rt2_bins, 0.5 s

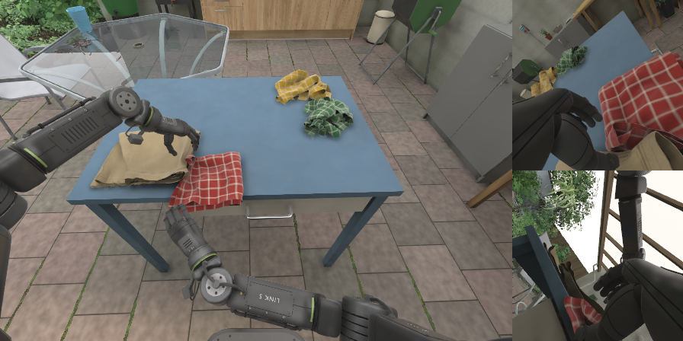R 406 199 809, 81 31 -49, 25 57 78, 50, tips 13 8 104, 17 71 106, 3 70 105, -11 71 102, -23 73 92. L 599 211 880, 1 -2 -100, -41 91 -2, 46, tips 13 -10 104, 17 -68 106, 3 -69 105, -11 -69 102, -23 -70 91. Base. Head 0 50. Camera 130 2 1344, 64 0 -77, 0 -100 0

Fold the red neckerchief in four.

0 134 131 123 174 128 128 96 128 128 128 128 128 128 128 128 128 128 128 128 128 128 128 123 123 125 128 129 121 110 128 128 128 128 128 128 128 128 128 128 128 128 128 128 128 128 128 128 128 128
